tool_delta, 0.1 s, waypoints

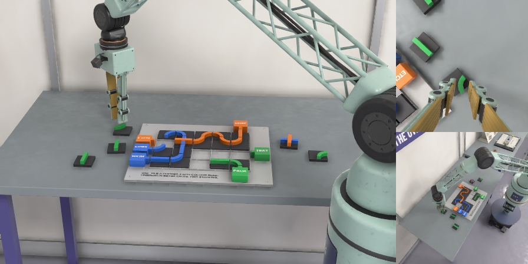R -265 864 1837, 0 100 0, -62 0 79, 31. Base. Camera 926, 0 45 89, 100 0 0

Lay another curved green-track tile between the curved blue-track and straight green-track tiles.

R500500500499500500500 B501500500
